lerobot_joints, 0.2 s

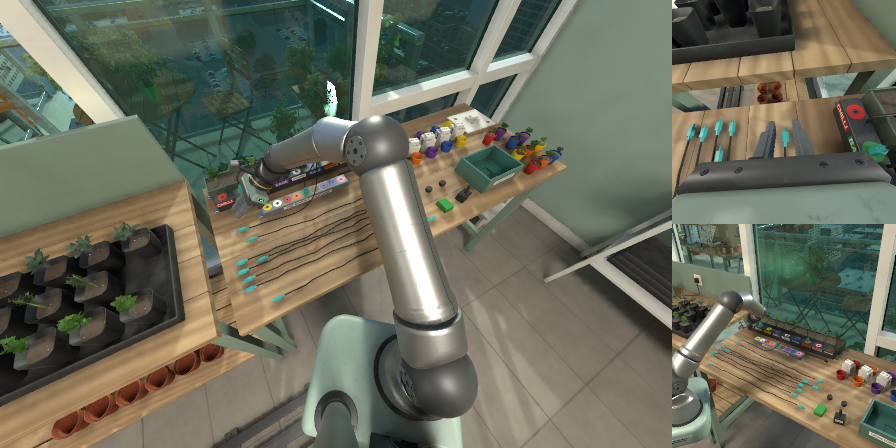R joints -28 50 27 83 38 50 72, 364 557 101, -46 59 -66, 79 61 0, 23. Torso joints 469. Base. Head 11 56. Camera 2 164 668, 55 11 -83, 20 -98 0
{"j1.pos": -27.7, "j2.pos": 50.0, "j3.pos": 27.0, "j4.pos": 83.3, "j5.pos": 38.1, "j6.pos": 50.1, "j7.pos": 72.0, "grip.pos": 21, "t1.pos": 468.7, "forward.pos": 0.0, "left.pos": 0.0, "turn_left.pos": 0.0, "pan.pos": 11.5, "tilt.pos": 56.0}

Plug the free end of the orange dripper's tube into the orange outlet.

{"j1.pos": -23.1, "j2.pos": 54.8, "j3.pos": 32.2, "j4.pos": 88.8, "j5.pos": 45.6, "j6.pos": 40.8, "j7.pos": 63.4, "grip.pos": 21, "t1.pos": 469.0, "forward.pos": -0.1, "left.pos": 0.0, "turn_left.pos": 0.0, "pan.pos": 11.6, "tilt.pos": 55.9}
